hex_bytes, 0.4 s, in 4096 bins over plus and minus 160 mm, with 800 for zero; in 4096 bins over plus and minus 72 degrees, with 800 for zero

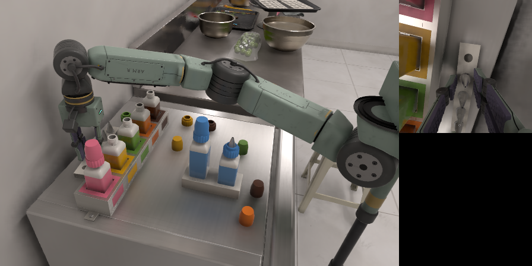R -257 502 600, 0 100 0, -100 0 3, 30. Base. Camera 538, 3 58 81, 100 -5 0

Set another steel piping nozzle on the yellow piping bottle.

80080080B800800800E5F800800800
